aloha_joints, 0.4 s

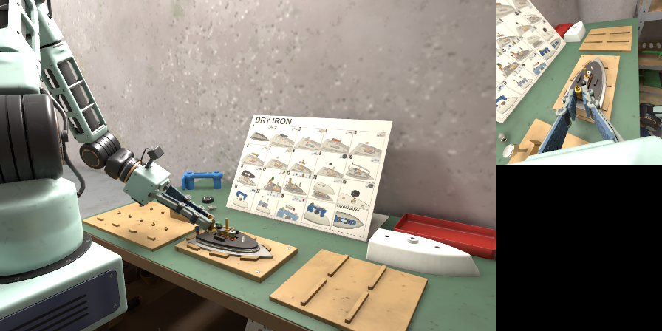R joints -69 44 -24 126 -54 46 156, 408 79 902, 44 -69 -57, -85 -53 0, 15. Torso joints 368. Base. Camera -108 -480 1204, 75 62 -23, 63 -78 -2
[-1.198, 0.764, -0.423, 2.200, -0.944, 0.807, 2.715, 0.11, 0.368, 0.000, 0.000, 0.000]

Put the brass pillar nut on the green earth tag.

[-1.197, 0.774, -0.421, 2.196, -0.945, 0.803, 2.719, 0.00, 0.368, 0.000, 0.000, 0.000]
